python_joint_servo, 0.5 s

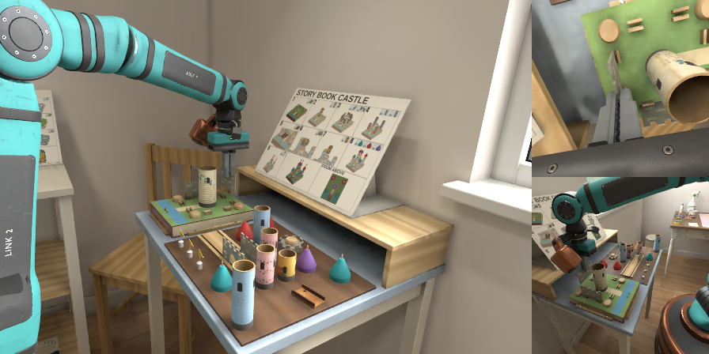R joints -44 5 101 0 74 -63, 523 438 122, 0 0 -100, -96 -29 0, 3. Camera 335 -547 415, 28 91 -29, 96 -28 4
arm.servo_j([-0.760, 0.080, 1.758, -0.004, 1.300, -1.106])
arm.gripper.move(0.003)

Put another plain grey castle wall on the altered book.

arm.servo_j([-0.760, 0.086, 1.786, -0.003, 1.264, -1.107])
arm.gripper.move(0.005)
